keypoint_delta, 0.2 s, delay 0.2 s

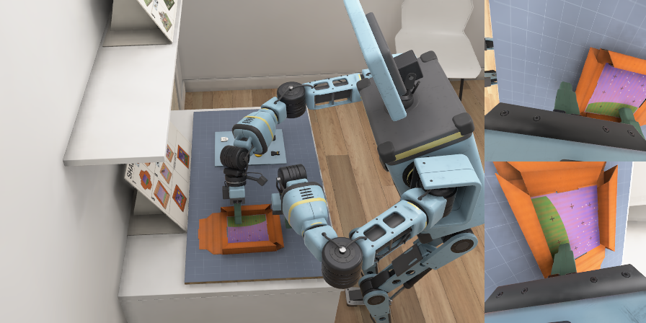R -44 1252 1022, 2 88 -48, 6 -48 -87, 0. L 115 1235 989, -1 100 0, -100 -1 -6, 0. Base. Camera 1279, -2 70 72, 100 2 0

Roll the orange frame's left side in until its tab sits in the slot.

R500511499500502502500502501 L470512497517500502516497502 B500500500
